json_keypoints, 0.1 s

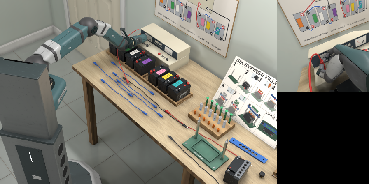R 815 -328 886, 86 20 -48, 27 -96 8, 1, tips 19 35 106, 19 56 108, 6 45 62. Base. Camera -1095 -720 2226, 71 15 -68, 22 -98 2
{"arm": {"points": [712.2, -352.1, 943.5, 812.1, -318.1, 885.4, 817.7, -338.1, 887.1], "thumb": [19.1, 34.5, 105.8], "index": [19.2, 55.5, 108.3], "middle": [6.5, 45.2, 61.8]}, "base": [0.0, 0.0, 0.000]}

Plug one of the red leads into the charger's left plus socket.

{"arm": {"points": [712.2, -352.4, 939.8, 812.1, -319.0, 881.5, 817.5, -338.2, 883.1], "thumb": [19.5, 42.0, 102.3], "index": [20.3, 47.0, 102.9], "middle": [6.5, 45.1, 61.8]}}
